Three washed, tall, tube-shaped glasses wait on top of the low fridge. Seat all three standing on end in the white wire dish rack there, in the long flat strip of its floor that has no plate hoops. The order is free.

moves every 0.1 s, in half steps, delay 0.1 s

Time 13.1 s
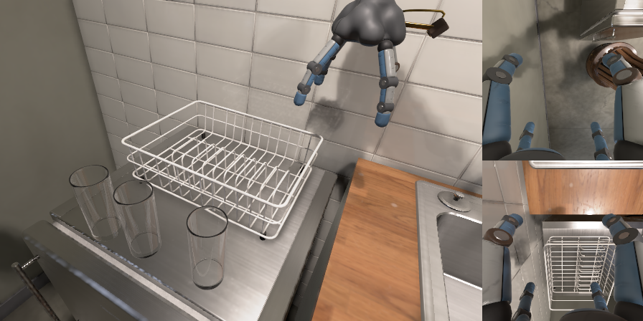C535 R560548382500600500404500471195t500390679i609500679m500609679r391500679e602455289 L317535324500600500596500529196t500610679i610500679m500390679r390500679e420467321

R499498496 L499500496
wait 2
R498498498e500500508 Le500498500
Re500496508 L498500498
Re500498510 Le500496502
hold
Re500494508 Le502492500
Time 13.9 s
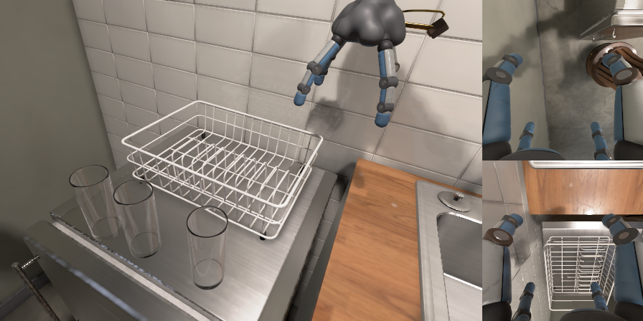C535 R559548382500600500404500471195t500390679i609500679m500609679r391500679e602453290 L317535324500600500596500529196t500610679i610500679m500390679r390500679e420465321

R499498496e500490510 L499500496e502490502
Re500490510 Le502488502
Re500492510 Le502490502
Re500492512 Le502490502
Re500488512 Le502486502
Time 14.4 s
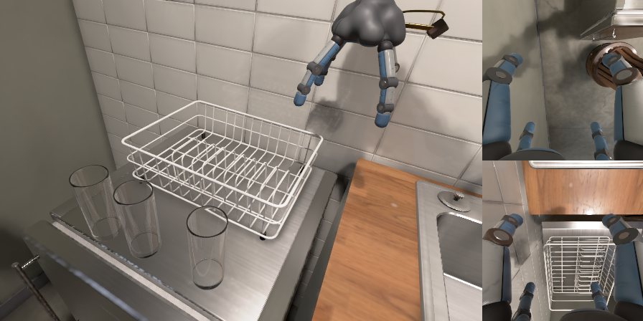C535 R559548382500600500404500471195t500390679i609500679m500609679r391500679e602450291 L317535324500600500596500529196t500610679i610500679m500390679r390500679e420462322

Re498488513 L497502496e500486502
Re498488513 Le500486500
Re498488513 Le502486500
Re500490512 Le502486500
Re498488513 Le502486500
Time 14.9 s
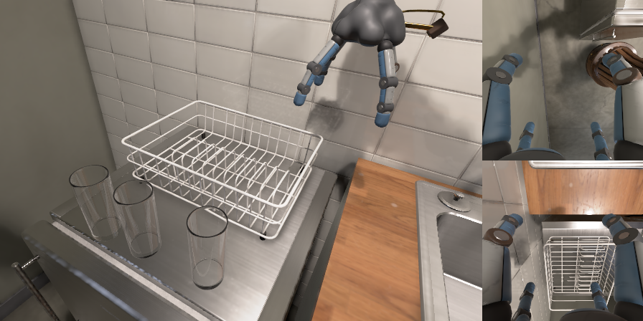C535 R559548382500600499404500471195t500390679i609500679m500609679r391500679e603445292 L317535324500600500596500529196t500610679i610500679m500390679r390500679e420457322

Re498490513 Le502486500
R499500496e498490513 Le502486500
Re498486513 Le500482500
R497498496e496486513 Le500482498
Re496486513 Le500482498
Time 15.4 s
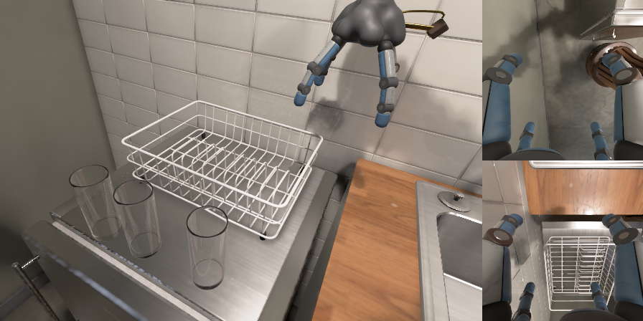C535 R560548382500600500404500471195t500390679i609500679m500609679r391500679e603441294 L317535324500600500596500529196t500610679i610500679m500390679r390500679e420452322

Re496486513 Le500482498
Re496486513 Le500482498
Re495486513 Le500482498
Re494488511 Le500482498
Re494488511 L499498496e500482498
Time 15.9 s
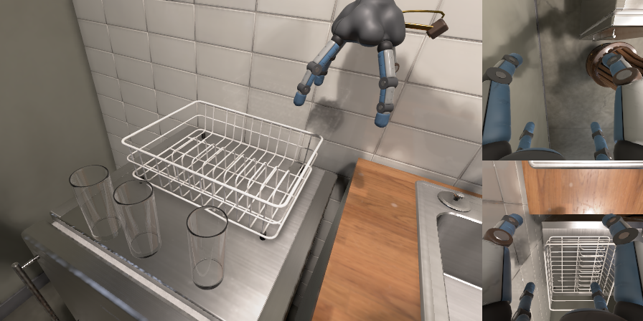C535 R559548382500600499404500471195t500390679i609500679m500609679r391500679e602436296 L317535324500600499596500529196t500610679i610500679m500390679r390500679e419447322

Re494488511 Le500484498
Re494490509 Le500488498
Re496492509 Le499486496
Re494488509 Le499484496
R497496496e492486512 Le497480496
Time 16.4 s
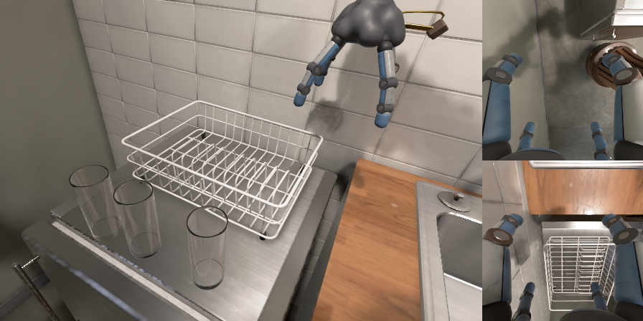C535 R560548382500600500404500471195t500390679i609500679m500609679r391500679e601432297 L317535324500600500596500529196t500610679i610500679m500390679r390500679e418443321

Re492490512 Le497484496
Re494494509 Le500488498
Re496496509 Le502492498
Re495496507 Le502492498
Re495496507 Le500492498
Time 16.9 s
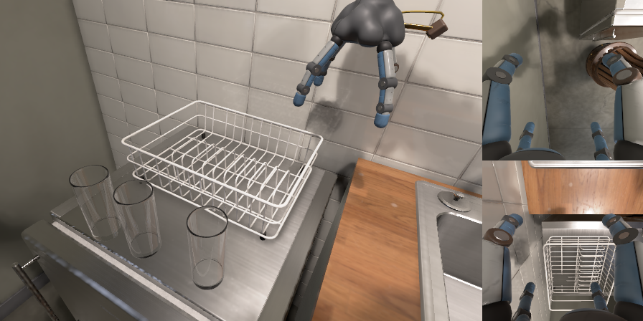C535 R559548382500600500404500471195t500390679i609500679m500609679r391500679e600429299 L317535324500600500596500529196t500610679i610500679m500390679r390500679e417439321

R499496496e495498507 L497496496e500494498
Le498498498
hold
hold
hold
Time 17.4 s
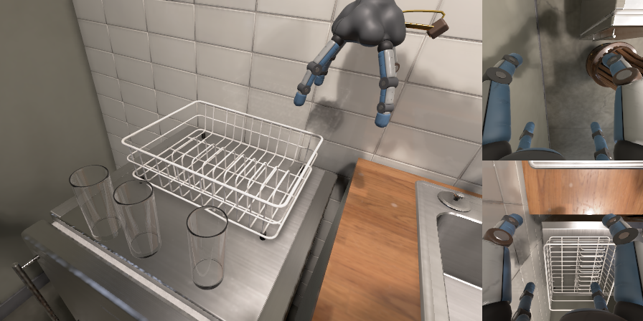C535 R559548382500600500404500471195t500390679i609500679m500609679r391500679e600428299 L317535324500600500596500529196t500610679i610500679m500390679r390500679e417438321

hold
R492496491t500505500i495500500m500495500r505500500
R482498481t500511500i489500500m500489500r511500500
R467502466t500511500i489500500m500489500r511500500 L499500496
R454504454t500509500i489500500m500489500r511500500
R439506441t500506500i489500500m500489500r511500500e503504493
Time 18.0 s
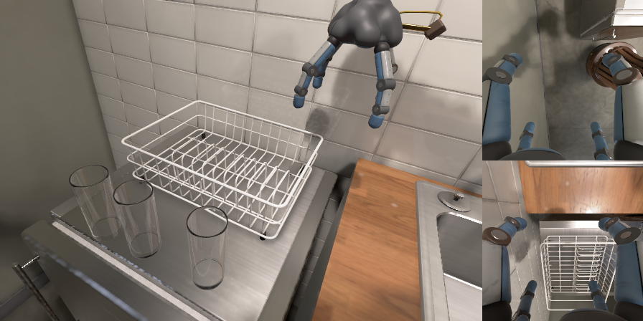C535 R555549378500600500404500471177t500402679i598500679m500598679r402500679e601429297 L317535324500600500596500529196t500610679i610500679m500390679r390500679e417438321

R429508431t500505500i489500500m500489500r511500500e500508498
R426510427t500506500i489500500m500489500r511500500e500512498
R426510427t500507500i489500500m500489500r511500500
R426510427t500508500i489500500m500489500r511500500
R426510427t500508500i489500500m500489500r511500500
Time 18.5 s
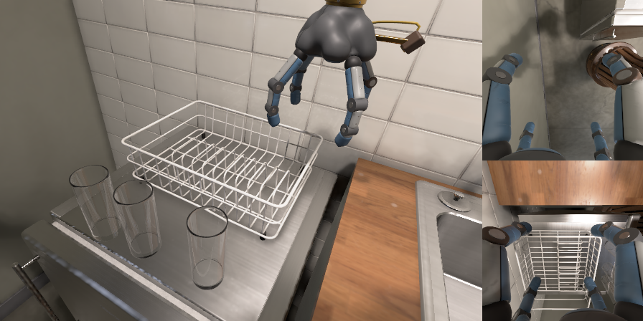C535 R535551360500600500404500471150t500412679i582500679m500582679r418500679e601432295 L317535324500600500596500529196t500610679i610500679m500390679r390500679e417438321

R426510427t500509500i496500500m500496500r504500500
R426510427t500509500i496500500m500496500r504500500
R426510427t500509500i496500500m500496500r504500500
R426510427500500500500t500498500i499500500m500499500r502500500
R426510427t500505500i486500499m500486499r514500499
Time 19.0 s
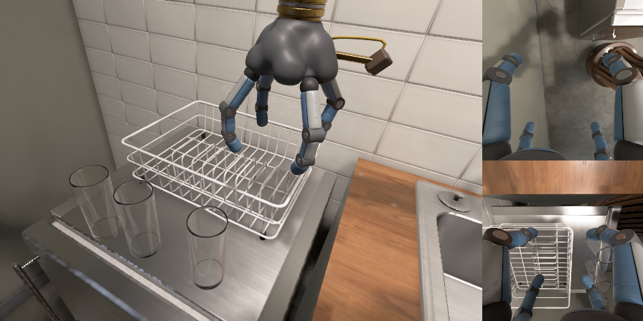C535 R514555338500600500404500471128t500425679i572500679m500572679r428500679e599442296 L317535324500600500596500529196t500610679i610500679m500390679r390500679e417438321

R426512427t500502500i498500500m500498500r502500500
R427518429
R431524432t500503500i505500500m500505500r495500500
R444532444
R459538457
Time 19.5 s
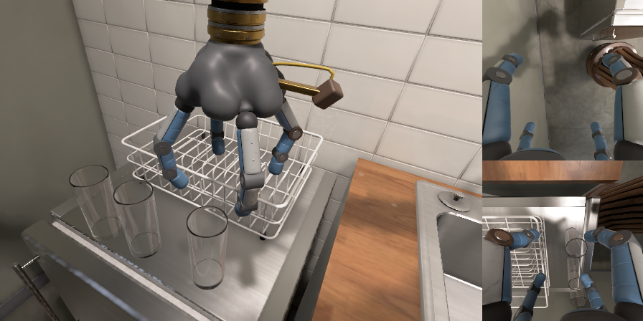C535 R496560322500600500404500471122t500428679i570500679m500570679r430500679e591458300 L317535324500600500596500529196t500610679i610500679m500390679r390500679e417438321

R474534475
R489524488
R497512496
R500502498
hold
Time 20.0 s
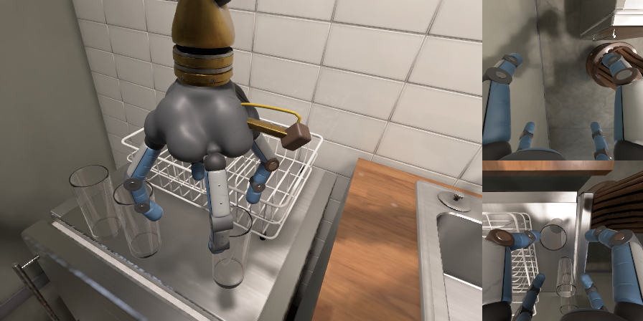C535 R492567318500600500404500471122t500429679i571500679m500571679r429500679e589463300 L317535324500600500596500529196t500610679i610500679m500390679r390500679e418438321

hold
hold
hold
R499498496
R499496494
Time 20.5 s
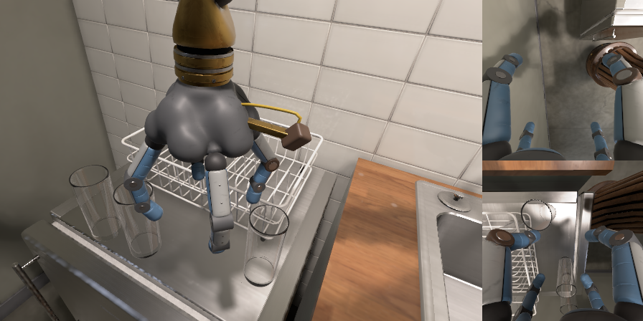C535 R492567318500600500404500471122t500429679i571500679m500571679r429500679e589463300 L317535324500600500596500529196t500610679i610500679m500390679r390500679e417438321

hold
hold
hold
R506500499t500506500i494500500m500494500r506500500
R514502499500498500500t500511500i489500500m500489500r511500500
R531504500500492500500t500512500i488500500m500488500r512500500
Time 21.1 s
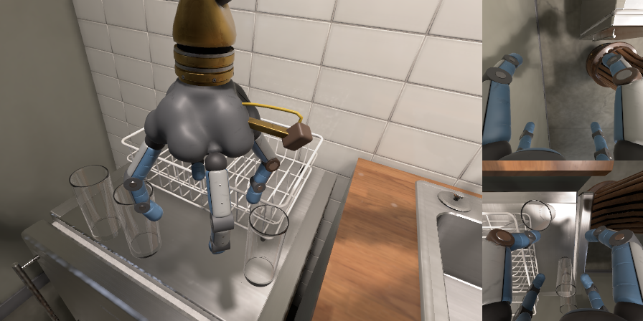C535 R494567318500600500404500471112t500435679i566500679m500566679r434500679e590462299 L317535324500600500596500529196t500610679i610500679m500390679r390500679e417438321

R546506503500484500500t500506500i489500500m500489500r511500500
R556508505500478500500t500508498i489500498m500489498r511500498
R560508504500474500500t500503500i498500500m500498500r502500500
R564510503500472500500t500505499i494500499m500494499r506500499
R560514504500474500500t500513497i482500496m500482496r518500496
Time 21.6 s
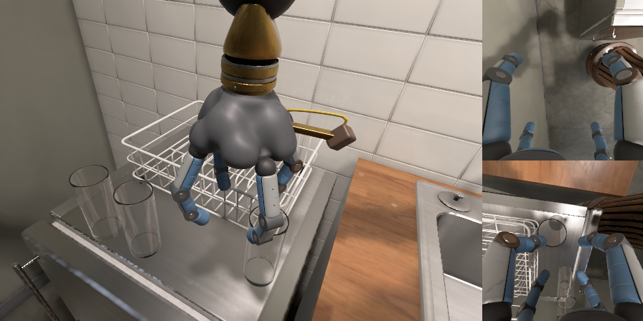C535 R507569319500600500411500454090t500445679i555500678m500555678r446500678e596447298 L317535324500600500596500529196t500610679i610500679m500390679r390500679e417438321

R544530504500482500500t500501500i500500501m500500501r500500501
R527548501500490500500t500497501e499512494
R512552498
R503548495
R498534498i502500500m500502500r498500500
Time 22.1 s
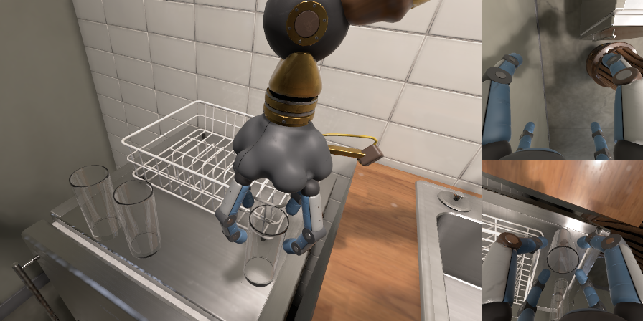C535 R516581320500600500418500443088t500446679i553500679m500553679r447500679e596449297 L317535324500600500596500529196t500610679i610500679m500390679r390500679e417438321

R498520498
R499508496
R499502496
hold
hold
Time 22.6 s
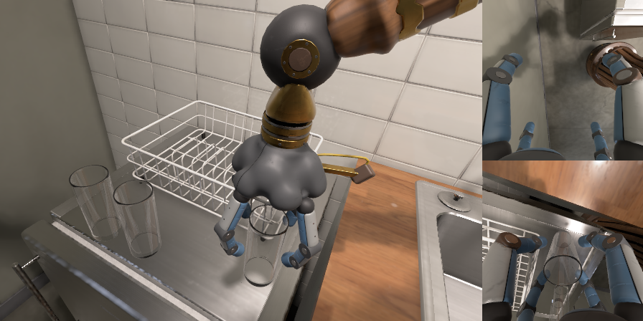C535 R516585320500600500418500443089t500446679i555500679m500555679r445500679e596451297 L317535324500600500596500529196t500610679i610500679m500390679r390500679e417438321

Rt500505500i494500500m500494500r506500500
hold
Rt500505500i494500500m500494500
Rt500505500i494500500m500494500r506500500
Rt500505500i494500500m500494500r506500500
Rt500505500i494500500m500494500r506500500
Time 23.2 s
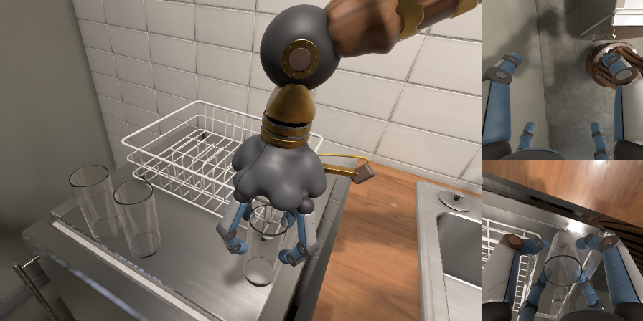C535 R516585320500600500418500443072t500454679i546500679m500546679r454500679e596451297 L317535324500600500596500529196t500610679i610500679m500390679r390500679e417438321

Rt500505500i494500500m500494500r506500500
Rt500505500i494500500m500494500r506500500
Rt500505500i494500500m500494500r506500500
Rt500505500i498500500m500494500r506500500
Rt500499500m500499500r506500500
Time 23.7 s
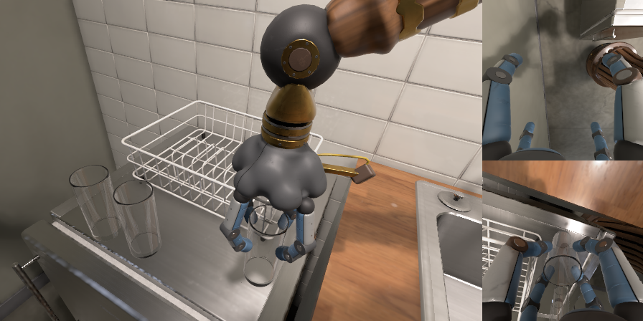C535 R516585320500600500418500443060t500459679i541500680m500539680r462500680e596451297 L317535324500600500596500529196t500610679i610500679m500390679r390500679e417438321

Rt500506498i489500496m500490496r510500496
Rt500514494i478500491m500480491r519500491
Rt500520491i470500486m500473486r526500486
R500494498m500473487
R498486498t500518492i472500487m500474488
R498470498r525499488
R499454496
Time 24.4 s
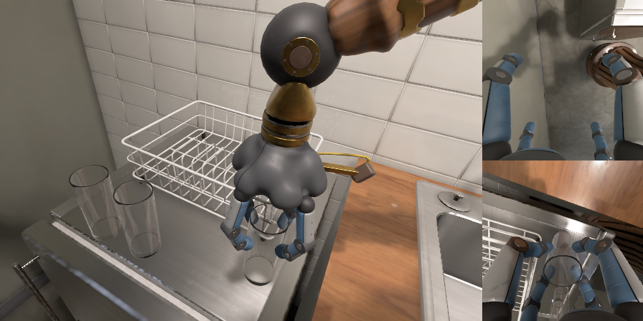C535 R516583320500600500418500443056t500461678i539500679m500537678r464500678e596449297 L317535324500600500596500529196t500610679i610500679m500390679r390500679e417438321

R499436496
R498420498
R498418498
R497428496e509452502
R497446496
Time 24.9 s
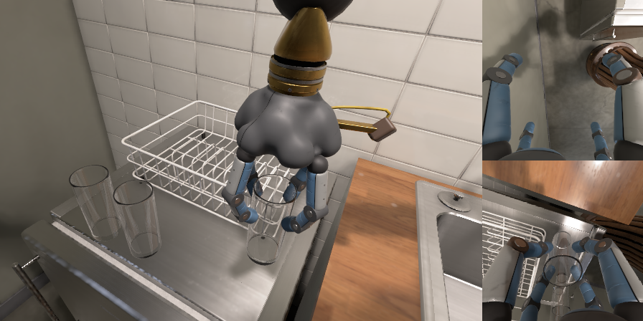C535 R516565320500600500418500443056t500461678i539500679m500537678r464500678e600436297 L317535324500600500596500529196t500610679i610500679m500390679r390500679e417438321

R500464498
R500480498
hold
hold
hold
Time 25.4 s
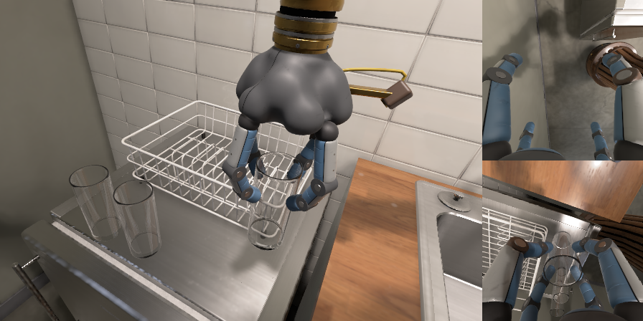C535 R516559320500600500418500443056t500461678i539500679m500537678r464500678e601432297 L317535324500600500596500529196t500610679i610500679m500390679r390500679e417438321

hold
R497486496
R498472498
R500454510500502500500
R503442524
R507456556500506500500
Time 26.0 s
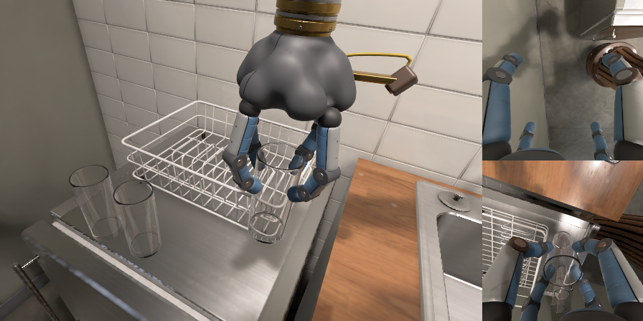C535 R516552322500600500417500444056t500461678i539500679m500537678r464500678e601424298 L317535324500600500596500529196t500610679i610500679m500390679r390500679e417438321

R513478585500510500500
R514492601500512500500
R515496603500514500500
R514498601502514500500m501475488r525498488
R516496601502514500500
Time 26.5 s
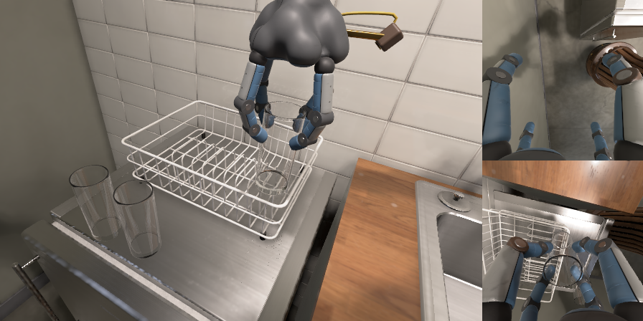C535 R520548347500600499412499453056t500461678i539500679m500537678r464500678e596420307 L317535324500600500596500529196t500610679i610500679m500390679r390500679e417438321

R514494599502514500500
R514496599502514500500
R514500599502514500500
R514506599502514498500
R513522597502512498500e462532546
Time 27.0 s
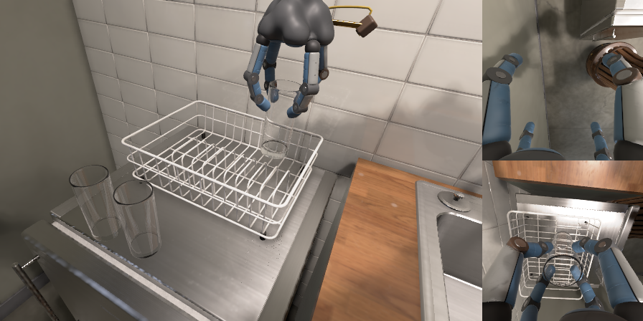C535 R525548375500600499406499465056t500461678i539500679m500537678r464500678e590423317 L317535323500600500596500529196t500610679i610500679m500390679r390500679e417438321

R512538589502510500500e460540545
R510560569e459556539
R507578547504502499500e461564530
R504586522e465566521
R501582504e468566515
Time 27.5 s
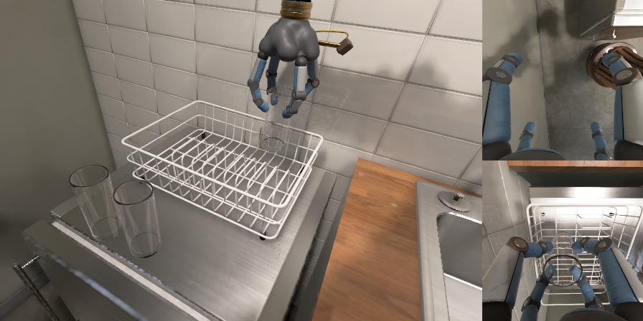C535 R528565396500600499404499471056t500461678i539500679m500537678r464500678e580438326 L317535324500600500596500529196t500610679i610500679m500390679r390500679e417438321

R499564496e475550509
R499542494
R497524495
R497514496
hold
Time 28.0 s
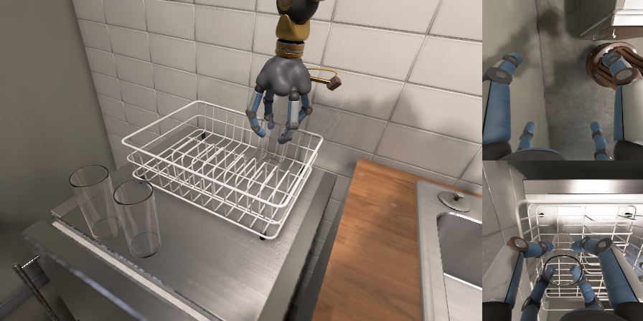C535 R528579396500600500404500471056t500461678i539500679m500537678r464500678e576446327 L317535324500600500596500529196t500610679i610500679m500390679r390500679e417438321

R499498496
R499498496
hold
R499500496t500513495i478501491m501481492r519498492
Rt500505499i492500498m501493498r507499498
Rt500499500i501500500m500501500r499500500
Rt500499500i501500500m500501500r499500500
Rt500498500i502500500m500501500r499500500
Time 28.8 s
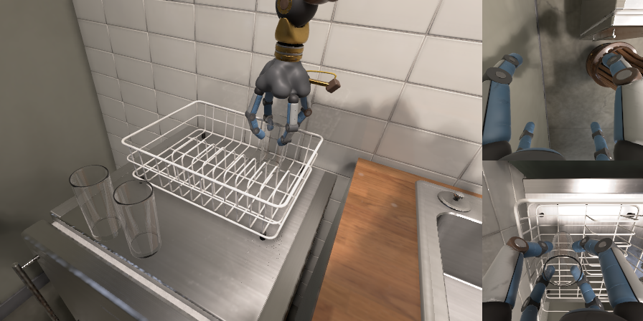C535 R528579396500600500404500471060t500459679i540500679m500539679r461500679e576446327 L317535324500600500596500529196t500610679i610500679m500390679r390500679e417438321

Rt500498500i502500500m500502500r499500500
Rt500494500i506500500m501506500r493500500
Rt500494500i506500500m501509500r491500500
Rt500496500m500506500
Rr497500500
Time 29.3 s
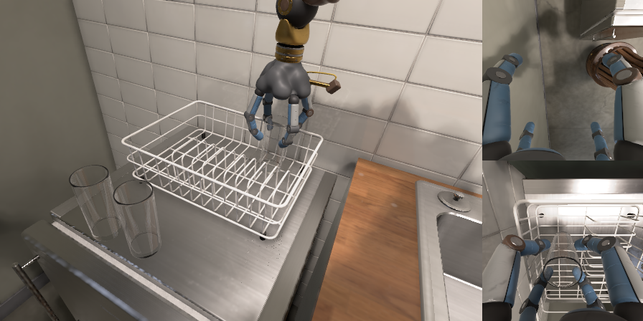C535 R528580396500600500404500471074t500453679i546500679m500546679r453500679e576446327 L317535324500600500596500529196t500610679i610500679m500390679r390500679e417438321

hold
hold
R498488498t500495500i505500500m500505500r495500500
R498476498t500493500i507500500m500507500r494500500
R499458496
R497440495
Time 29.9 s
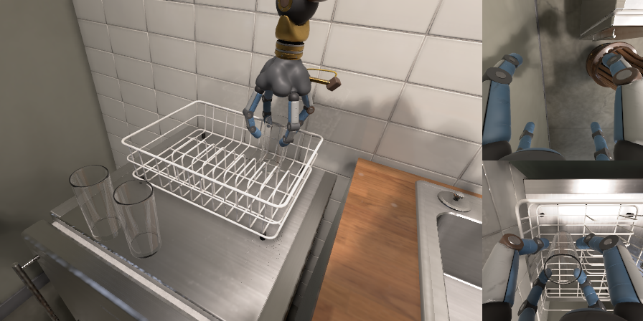C535 R528576396500600500404500471084t500448679i552500679m500552679r448500679e578443326 L317535324500600500596500529196t500610679i610500679m500390679r390500679e417438321

R484428483e511454504
R467428466e509454504
R445452448e505470503
R427480433e495492507
R420496424498498500500e486508513
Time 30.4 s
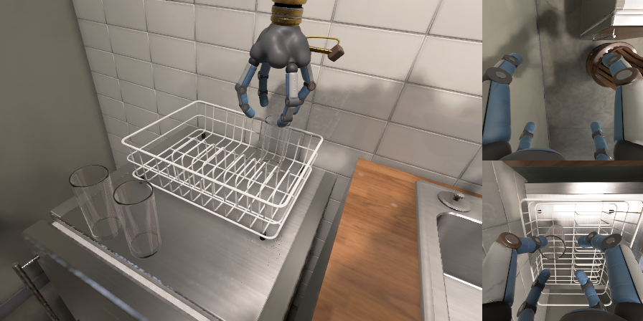C535 R519561388500600501404500471088t500446679i554500679m500554679r447500679e581433326 L317535323500600500596500529196t500610679i610500679m500390679r390500679e417438321

R420502424498496500500e484514513
R422506424e481518516
R423504424
R422504424500498500500
R421504422500496500500
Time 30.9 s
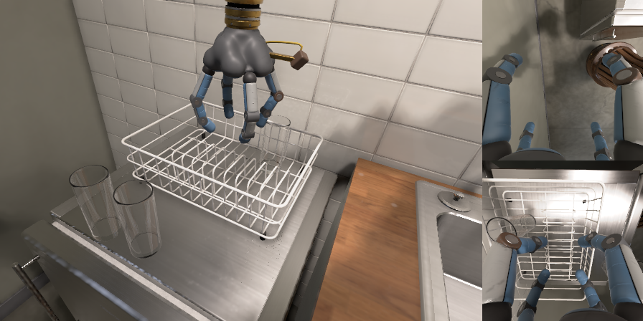C535 R498562368500600500405500470088t500446679i554500679m500554679r447500679e577438329 L317535324500600500596500529196t500610679i610500679m500390679r390500679e418438321

R422504424
R422504424498498500500
R422504424498498500500e455534527
R420504424500496500500
R422506428
